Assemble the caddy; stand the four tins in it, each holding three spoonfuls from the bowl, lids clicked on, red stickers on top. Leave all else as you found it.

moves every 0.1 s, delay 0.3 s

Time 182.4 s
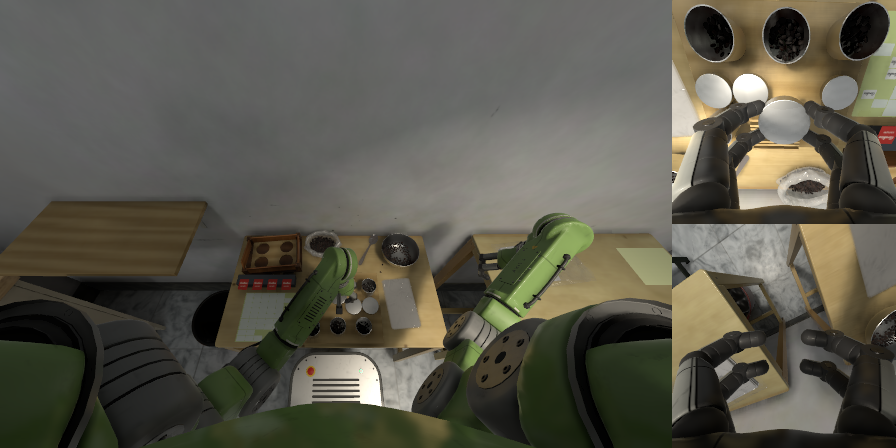C555 R624668316500600500410500543034t518475631i518525631m482525630r482475630e571628265 L504691311500600500400500501041t519529645i518472646m482472646r482529646e456643250 E500555

L535497525
L533497524
L526498520
L519498513
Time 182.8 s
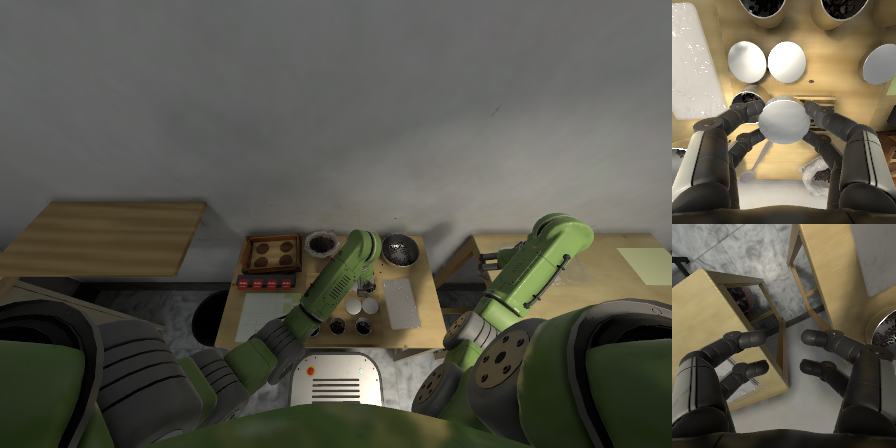C555 R624668316500600500410500543034t518475631i518525631m482525630r482475630e571628264 L519690321499600499400499501041t519529645i518472646m482472646r482529646e468640263 E500555

L510499506
hold
hold
L498499499
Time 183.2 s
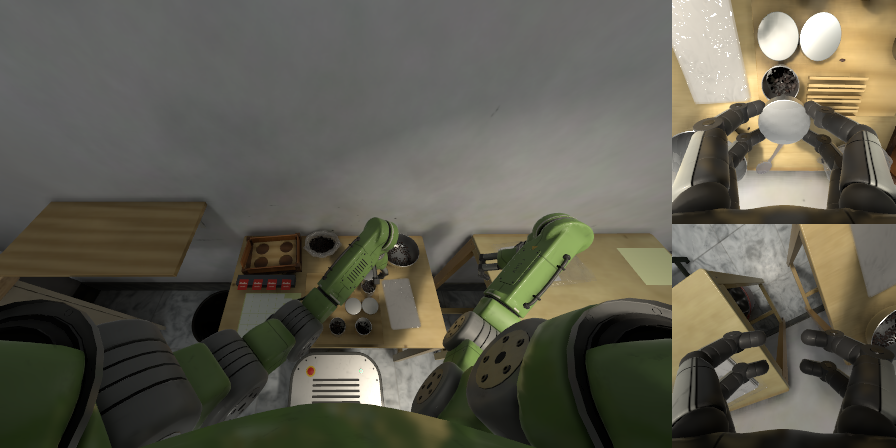C555 R624668316500600500410500543034t518475631i518525631m482525630r482475630e571628264 L530689329499600499400499501041t519529645i518472646m482472646r482529646e478635272 E500555

hold
Lt499479493i501531489m501531489r501468488
hold
hold
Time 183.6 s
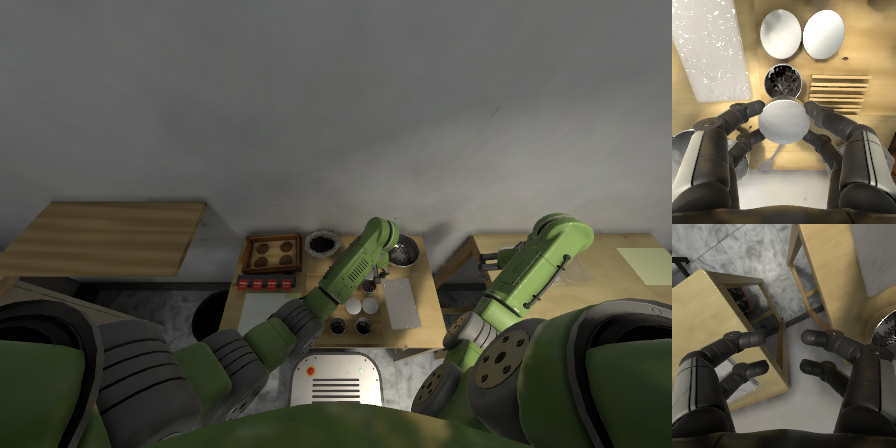C555 R624668316500600500410500543034t518475631i518525631m482525630r482475630e571628264 L530689329500600500400500501041t519529645i518472646m482472646r482529646e478635273 E500555

Li501531488m501531488r501468488
Li501531488m501531488r501468488
Li501531489m501531489r501468488
L499502498497500500500i501531489m501531489r501468488
L500507497491500500500i501531489m501531489r501468488
L501510495486500500500i501531489m501531489r501468488
L500512494485500500500i501531489m501531489r501468488
L500513494487500500500i502531489m502531489r501468488
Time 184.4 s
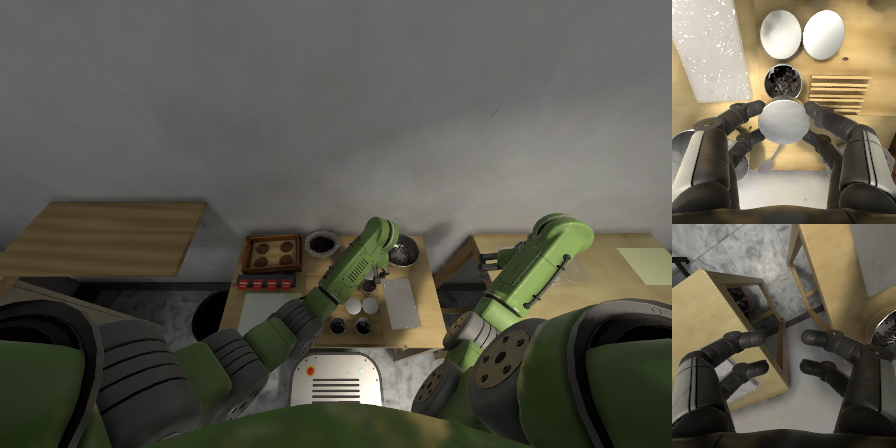C555 R624668316500600500410500543034t518475631i518525631m482525630r482475630e571628264 L530690329500600498400500501041t519529645i518472646m482472646r482529646e478635273 E500555

L499513494492500499500i502531489m502531489r502468488
L499510493i502531489m502531489r502468488
L499506491i502531489m502531489r502468488
L499501491i502531489m502531489r502468488
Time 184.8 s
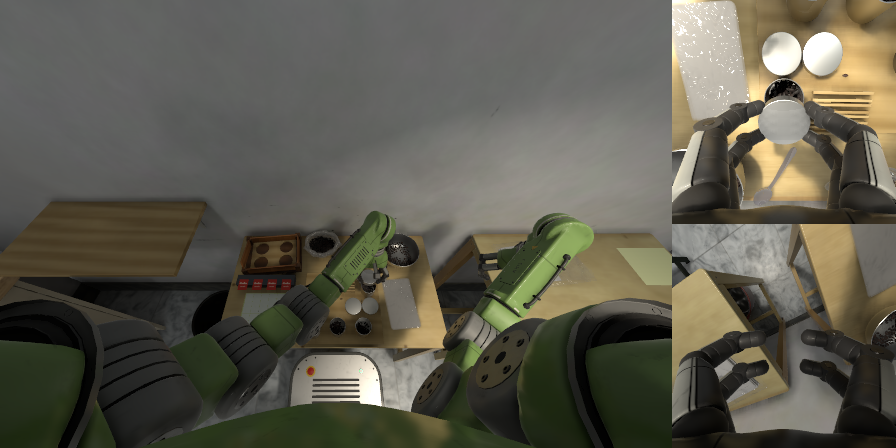C555 R624668316500600500410500543034t518475631i518525631m482525630r482475630e571628264 L531695326499598478400499501041t519529645i518472646m482472646r482529646e482631280 E500555

L499500491i502531489m502531489r502468488
L499500491501500500500i502531489m502531489r502468488
L499500492503500500500i502531489m502531489r502468488
L499500493506500500500i502531489m502531489r502468488
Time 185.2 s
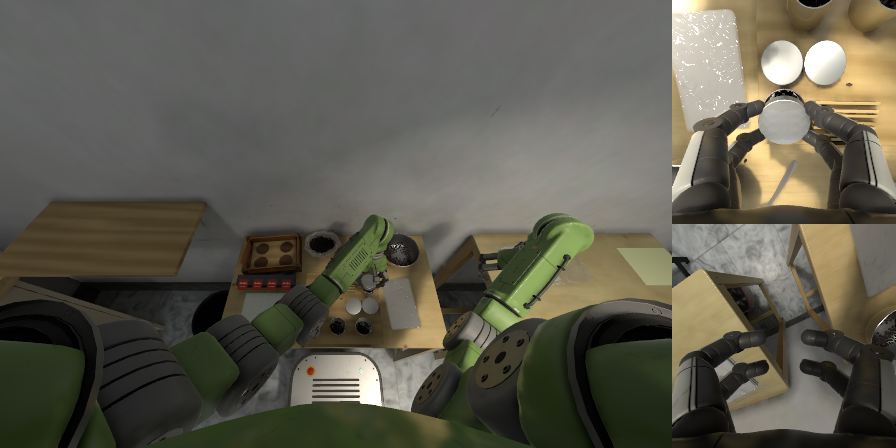C555 R624668316500600500410500543034t518475631i518525631m482525630r482475630e571628264 L531698323500597476400500501041t519529645i518472646m482472646r482529646e481633279 E500555

L499501494508500500500i502531489m502531489r502468488
L499501496510500500500i502531489m502531489r502468488
L499501496511500500500i502531489m502531489r502468488
L499502497510500500500i502531489m502531489r502468488
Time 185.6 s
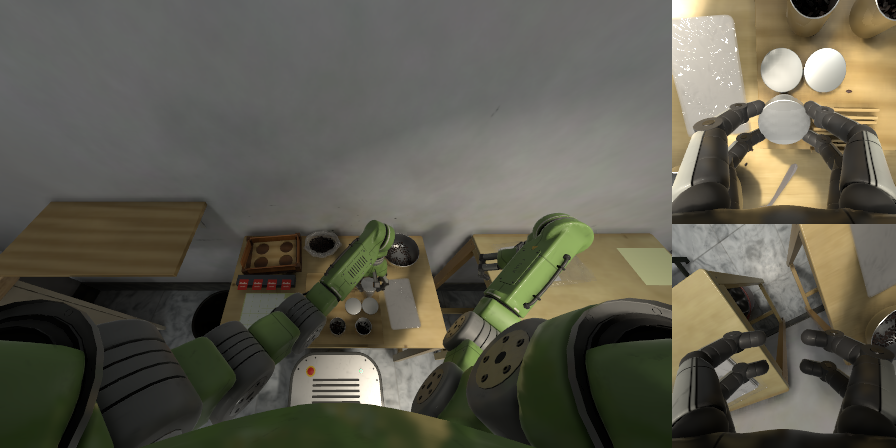C555 R624668316500600500410500543034t518475631i518525631m482525630r482475630e571628264 L531698320500598480400500501041t519529645i518472646m482472646r482529646e479635275 E500555

L499503497508500500500i502531489m502531489r502468488
L499503498506500500500i502531489m502531489r502468488
Li502531489m502531489r502468488
Li502531489m502531489r502468488
